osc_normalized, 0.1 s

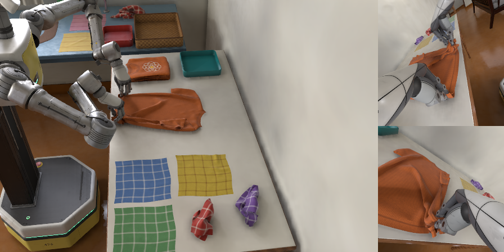R 461 -63 45, 0 -1 -100, 93 -36 1, 0, tips 17 40 135, 25 55 136, 6 54 136, -11 51 131. L 487 144 24, 0 0 -100, -47 88 0, 0, tips 18 -45 134, 27 -54 136, 5 -53 135, -11 -51 131. Base. Camera 590 -1510 1288, 11 73 -68, 99 -14 2

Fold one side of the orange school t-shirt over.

[0.005, 0.040, -0.033, 0.011, -0.003, -0.021, 1.00, 0.000, 0.000, 0.000, 0.000, 0.000, 0.000, 0.000, 0.000, 0.000, 0.000, 0.000, 0.000, -0.008, 0.002, -0.005, 0.000, 0.000, 0.000, 1.00, 0.000, 0.000, 0.000, 0.000, 0.000, 0.000, 0.000, 0.000, 0.000, 0.000, 0.000, 0.000, 0.000, 0.000, 0.000]
